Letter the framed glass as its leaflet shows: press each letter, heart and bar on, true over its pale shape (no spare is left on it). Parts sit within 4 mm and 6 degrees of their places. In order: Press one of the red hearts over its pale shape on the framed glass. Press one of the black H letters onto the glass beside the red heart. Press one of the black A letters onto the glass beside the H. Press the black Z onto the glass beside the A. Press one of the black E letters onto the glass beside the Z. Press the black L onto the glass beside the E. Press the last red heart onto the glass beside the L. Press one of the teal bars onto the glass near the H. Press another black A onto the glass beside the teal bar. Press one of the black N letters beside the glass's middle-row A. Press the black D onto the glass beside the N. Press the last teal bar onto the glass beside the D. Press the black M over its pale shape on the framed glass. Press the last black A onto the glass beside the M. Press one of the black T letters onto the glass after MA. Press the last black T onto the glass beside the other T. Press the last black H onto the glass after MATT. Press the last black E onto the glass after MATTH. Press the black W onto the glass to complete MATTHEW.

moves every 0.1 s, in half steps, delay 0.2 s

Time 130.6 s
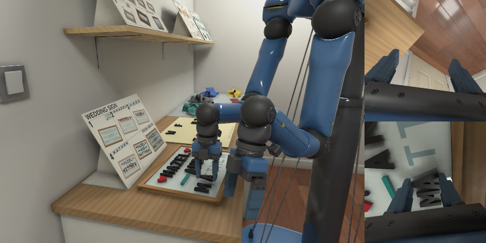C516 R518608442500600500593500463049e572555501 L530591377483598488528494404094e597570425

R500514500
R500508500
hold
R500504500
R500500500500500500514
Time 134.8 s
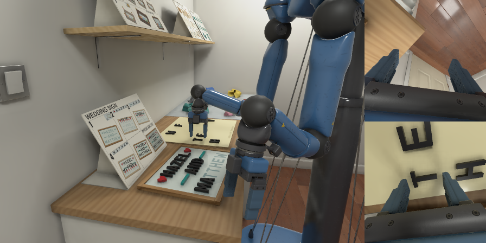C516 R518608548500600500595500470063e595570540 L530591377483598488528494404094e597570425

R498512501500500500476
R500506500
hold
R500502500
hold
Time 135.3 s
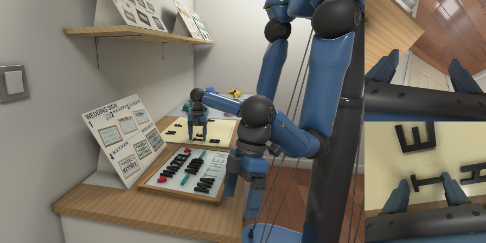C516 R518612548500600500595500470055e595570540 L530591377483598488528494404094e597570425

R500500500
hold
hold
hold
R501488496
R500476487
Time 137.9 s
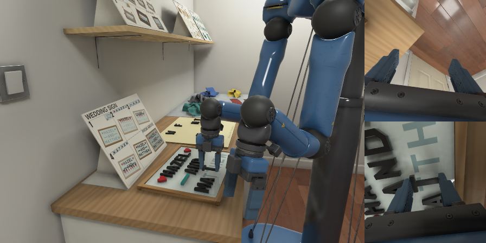C516 R522607456500600501593501463049e579562510 L530591377483598488528494404094e597570425

R500500500
hold
hold
R500508500
R500516500
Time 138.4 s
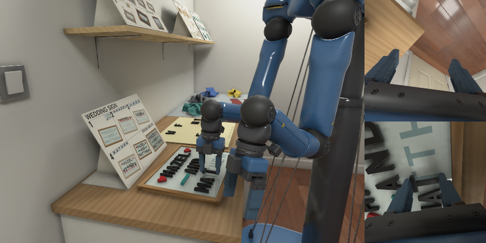C516 R522608453499600500593501463049e578561509 L530591377483598488528494404094e597570425

R501518502
R501514502
R500508500
hold
R500504500
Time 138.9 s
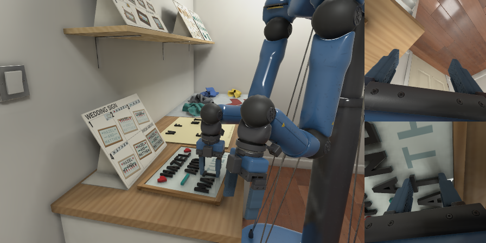C516 R522611453500600500593500463049e578561509 L530591377483598488528494404094e597570425

R500502500502500499514
R500500500
R500500500500500500500
hold
hold
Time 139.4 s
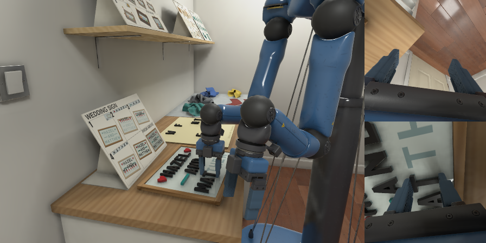C516 R522611453500600501593500463049e578561509 L530591377483598488528494404094e597570425

hold
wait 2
R501486502
R501474508
R502476525
R502484544
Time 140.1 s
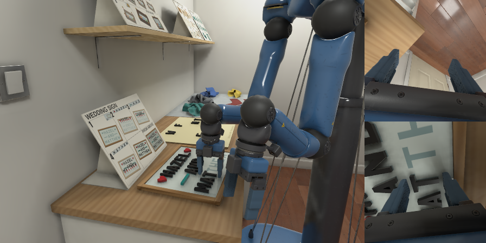C516 R522610453500600500593500463063e578561509 L530591377483598488528494404094e597570425

R500492571500498500500
R502498596
R501500607
R502500609
R502500609
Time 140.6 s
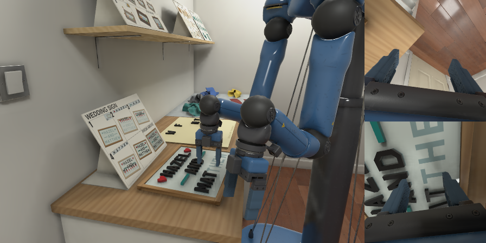C516 R522606468500600500593500464063e583565518 L530591377483598489528494404094e597570425

R502500609502498499500
R502500609
R502502609
R502502609
R502500609500498500500
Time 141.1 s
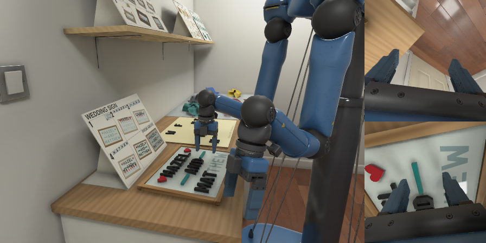C516 R523606499500600500594500465063e592569531 L530591377483598488528494404094e597570425

R502500609
R501500611
R501500611
R500500609
R500500609503498501500
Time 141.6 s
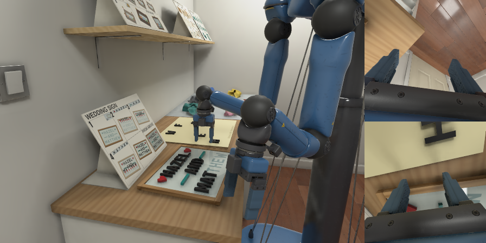C516 R524606529500600499594500466063e600571538 L530591377483598488528494404094e597570425

R500500609
R501500611
R499500612
R499500612502498499500
R501500611
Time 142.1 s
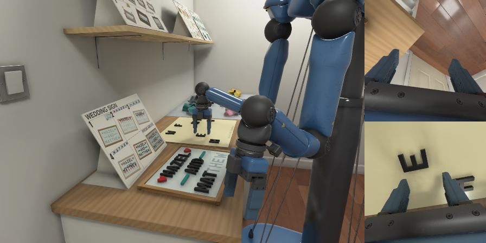C516 R524606559500600499594500467063e598570541 L530591377483598488528494404094e597570425

R501500611
R501500611
R501498611502498499500
R499498612
R499498612
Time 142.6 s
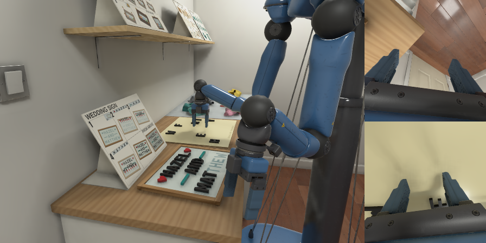C516 R525606590500600499595500468063e590569549 L530591377483598488528494404094e597570425

R501500611
R501500611
R501498611502498499500
R499500606
R500504595
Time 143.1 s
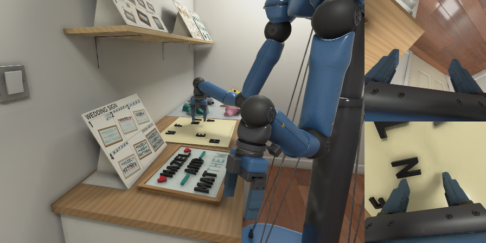C516 R525606620500600499595500469063e581563565 L530591377483598488528494404094e597570425

R500506570
R499506547
R499502523503500501500
hold
R498498501
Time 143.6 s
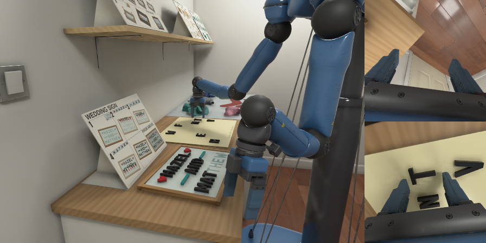C516 R525608642501600499595499470063e575554580 L530591377483598488528494404094e597570425

hold
R498502501
R498512501
R498520501
R498518501
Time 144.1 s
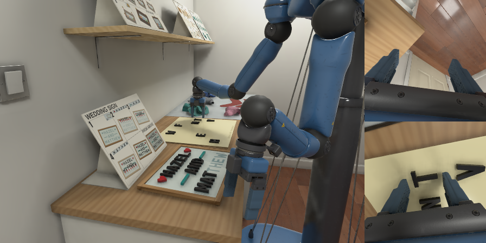C516 R525608643500600500595500470063e575554580 L530591377483598488528494404094e597570425

R498512501500500500476
R500508500
hold
R500500500
hold
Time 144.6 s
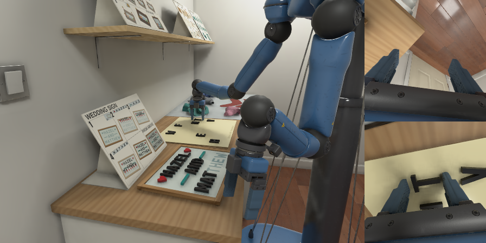C516 R525612643500600500595500470063e574554580 L530591377483598488528494404094e597570425

hold
hold
hold
hold
R500486494
R502474487
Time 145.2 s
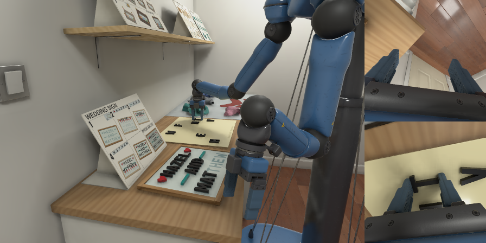C516 R525612643500600500595500470049e574554580 L530591377483598488528494404094e597570425

R501472472
R501476453
R502486428500502500500
R500496405
R500500392
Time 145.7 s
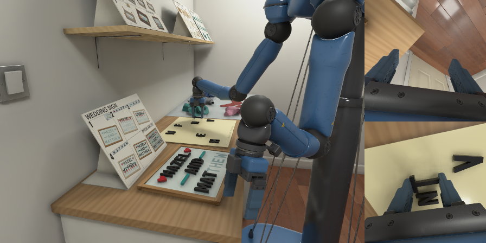C516 R525607637500600500595500470049e576557576 L530591377483598488528494404094e597570425

R502500390
R502500390
R502502390498502501500
R500502391
R500502391
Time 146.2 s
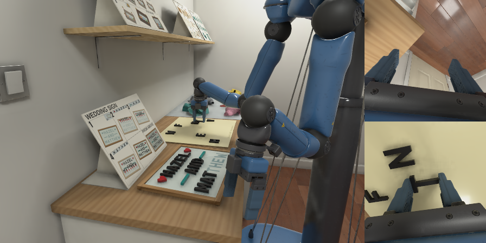C516 R525606608500600501595501469049e585566557 L530591377483598488528494404094e597570425

R502500390497502499500
R502500390
R501502388
R499502389
R500500391500502500500
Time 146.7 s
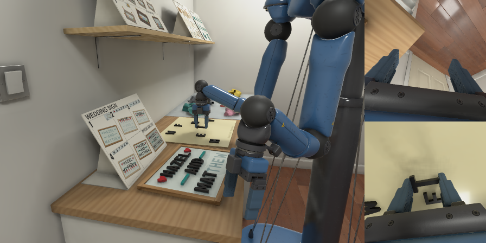C516 R525606578500600501594500467049e595570544 L530591377483598488528494404094e597570425

R500500391
R500502391
R501502388
R501500388498502501500
R500500391
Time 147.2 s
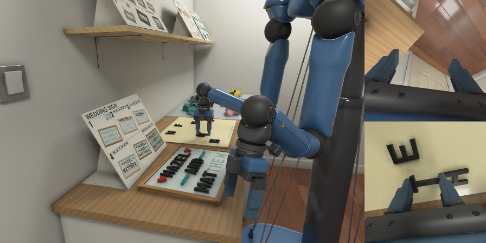C516 R526606547500600501594501466049e602571539 L530591377483598488528494404094e597570425

R497500389
R499500389497502499500
R499500389
R499500389
R499500389
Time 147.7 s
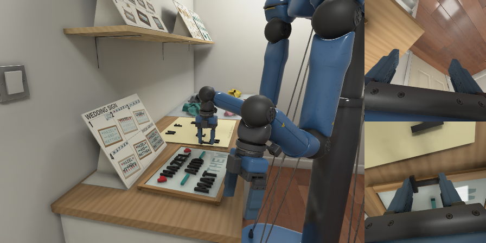C516 R526606517500600501594500465049e600571536 L530591377483598488528493404094e597570425

R499500389498502501500
R499500387
R499502389
R499504395
R498506406498502501500
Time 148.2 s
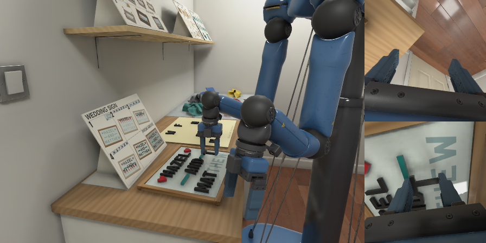C516 R526606486500600501593500464049e591569528 L530591377483598488528493404094e597570425

R500508429
R499508452
R498504475
hold
hold
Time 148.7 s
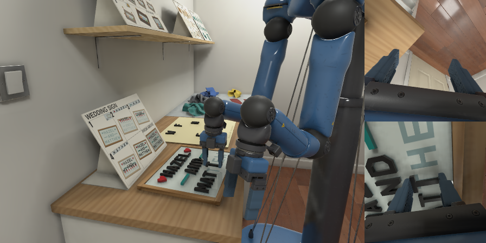C516 R526608464500600501593500463049e584565517 L530591377483598488528494404094e597570425

hold
R503508501
R504518501
R504520501
R503514501
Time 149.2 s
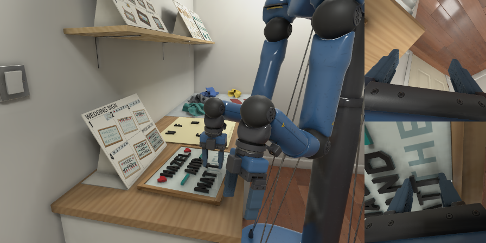C516 R526609464500600500593500463049e584565517 L530591377483598488528494404094e597570425

R500508500
R500506500
R500504500
R500500500500500500514
hold
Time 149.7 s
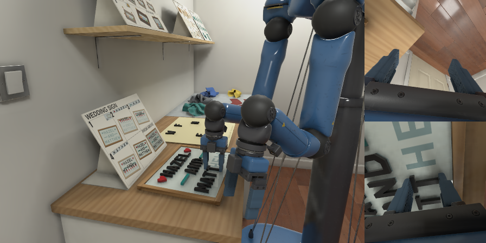C516 R527611464500600500593500463049e584565517 L530591377483598488528494404094e597570425

hold
hold
R500498500
hold
hold
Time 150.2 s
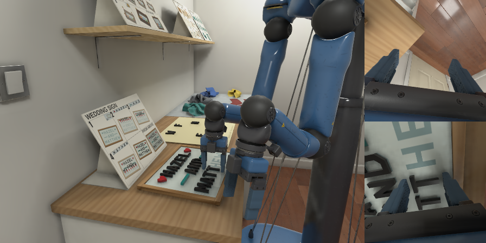C516 R527611464500600500593500463063e585566517 L530591377483598488528494404094e597570425

R501486502
R503474508
R504476524
R506482544
R510490570500498500500
R515498590500496500500
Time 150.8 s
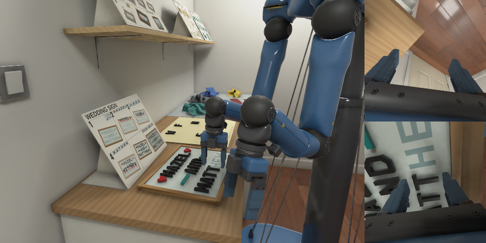C516 R527607466500600500593500463063e585566518 L530591377483598488528494404094e597570425

R517500602
R517500604502498499500
R517502604502498499500
R515502604500498500500
R516500606500496500500
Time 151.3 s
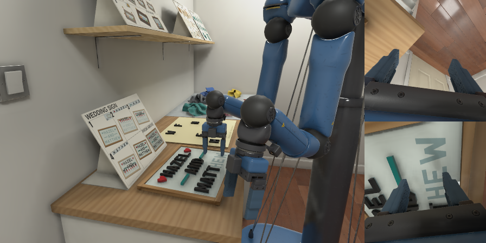C516 R531606490500600500594500465063e596570531 L530591377483598488528494404094e597570425

R516500606
R516500606502498499500
R515500604502498499500
R515504598502498499500
R512508589503498501500
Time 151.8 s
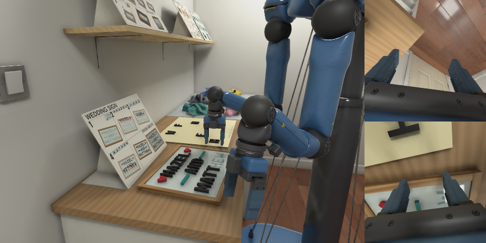C516 R536606520500600499595500468063e609571539 L530591377483598488528494404094e597570425

R510508568503498501500
R506508544
R503504522
R501502508
hold
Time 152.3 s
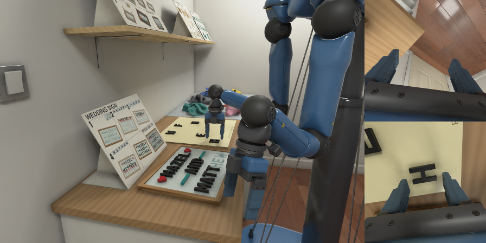C516 R539607540500600499595500469063e616571538 L530591377483598488528494404094e597570425

hold
hold
hold
R497510499500498500500
R496522499502498499500
R498520501
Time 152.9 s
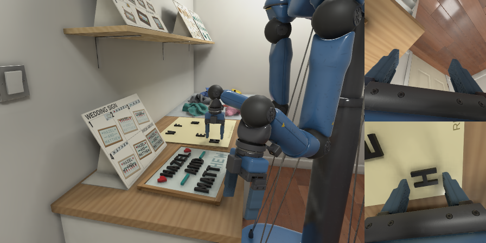C516 R539608541500600500595500469063e616571538 L530591377483598488528494404094e597570425

R500512500500500500476
R500506500
R500502500
hold
R500500500
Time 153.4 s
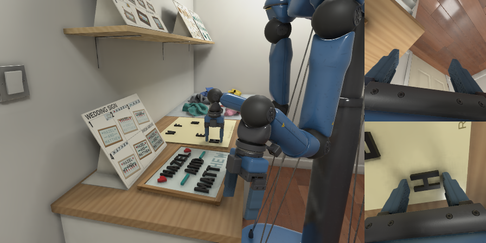C516 R538612541500600500595500470063e616570538 L530591377483598488528494404094e597570425

hold
hold
hold
hold
R501486496
R498474488
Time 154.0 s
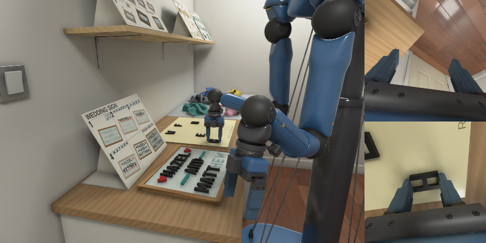C516 R538612541500600500595500470049e616570538 L530591377483598488528494404094e597570425

R498472473
R496476455
R491486429500502500500
R489496409499504498500
R488500399
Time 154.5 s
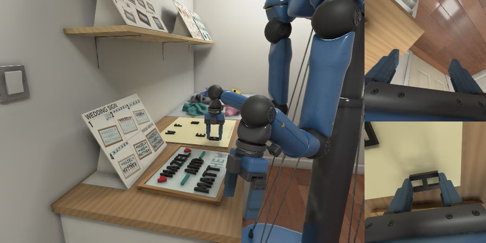C516 R538607535500600501595500470049e614571539 L530591377483598488528494404094e597570425

R486500395498502501500
R488500392498504501500
R488500392
R486500395498504501500
R486500395
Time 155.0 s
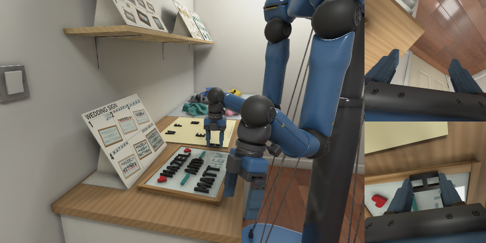C516 R534606508500600501594500467049e604571537 L530591377483598488528493404094e597570425

R488502399497502499500
R489506409497502499500
R491508434498502501500
R494508458
R498504480
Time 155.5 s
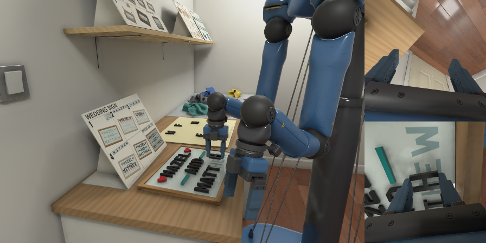C516 R531607480501600501594500465049e592569527 L530591377483598488528494404094e597570425

R500500494
hold
R500500500
hold
R500508500500502500500
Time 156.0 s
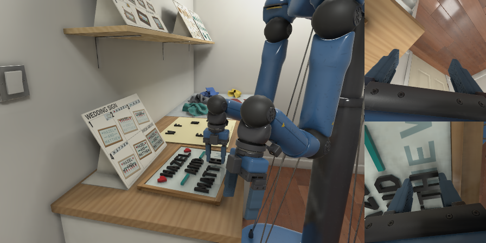C516 R531608474500600500593500464049e590568524 L530591377483598488528494404094e597570425

R500518500
R500518500
R500514500
hold
hold
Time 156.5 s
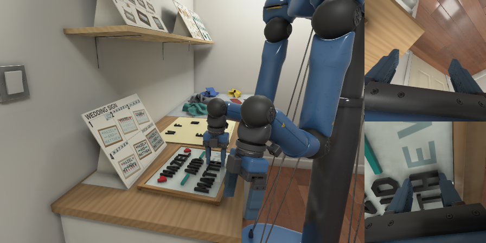C516 R530611474500600500593500463049e590568524 L530591377483598488528494404094e597570425

R500504500
R500500500500500500514
hold
hold
hold
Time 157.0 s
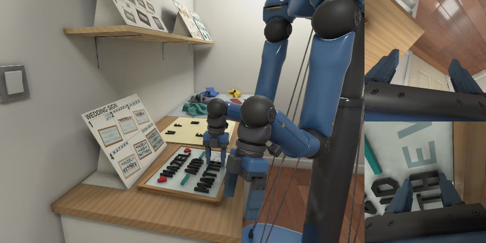C516 R530611474500600500593500463049e590568524 L530591377483598488528494404094e597570425

hold
hold
R501486502
R501474508
R499476523
R498484545
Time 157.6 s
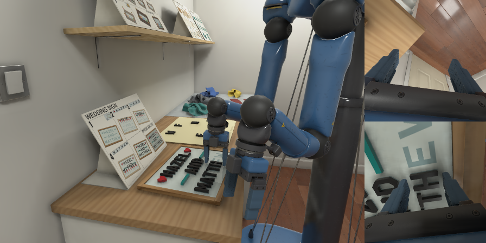C516 R530609474500600500593500463063e590568524 L530591377483598488528494404094e597570425

R494490571500498500500
R493498593
R493500606
R491500608502498499500
R491500608
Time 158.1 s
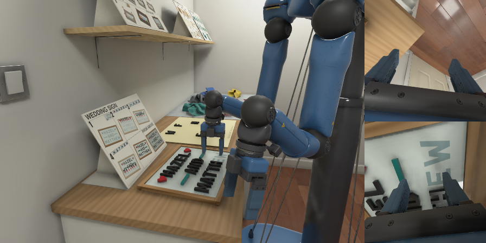C516 R529606492500600500593500464063e594570530 L530591377483598488528494404094e597570425

R491500608500498500500
R491500608500496500500
R491500608
R491500608503498501500
R491500608
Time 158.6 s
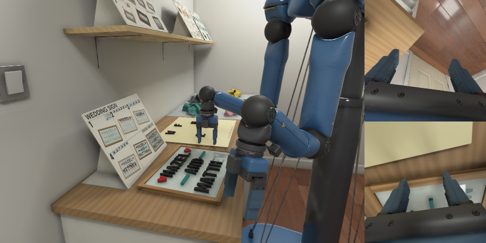C516 R527606522501600499594499467063e601571537 L530591377483598488528494404094e597570425

R491500608502498499500
R491500608
R491504602503498501500
R490506592503498501500
R494506571
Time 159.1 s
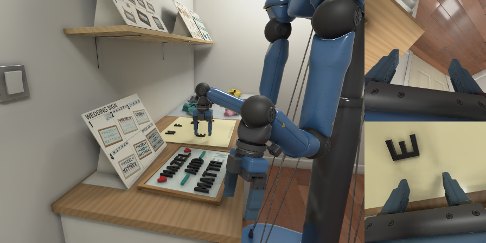C516 R525606552500600499595499468063e600571539 L530591377483598488528494404094e597570425

R497506547
R497504522
hold
R500500500
hold
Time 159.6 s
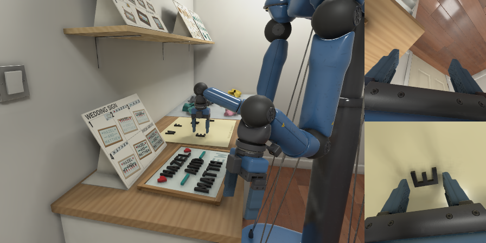C516 R523608566500600500595500469063e596570542 L530591377483598488528494404094e597570425

R500502500
R498512501500498500500
R498522501
R498520501
R500514500500500500476
hold
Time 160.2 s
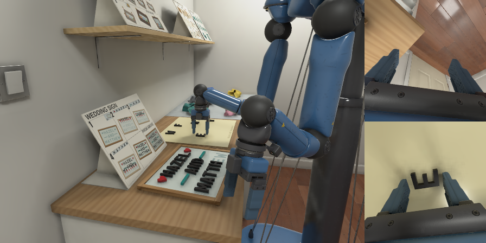C516 R523610566500600500595500470063e597570542 L530591377483598488528494404094e597570425

R500502500
hold
hold
hold
hold
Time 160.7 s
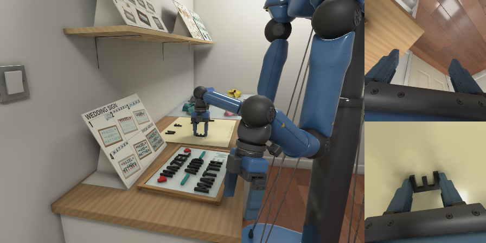C516 R523612566500600500595500470049e597570542 L530591377483598488528494404094e597570425

hold
R501486496
R503472489
R506470473
R508476453
R510486427500502500500
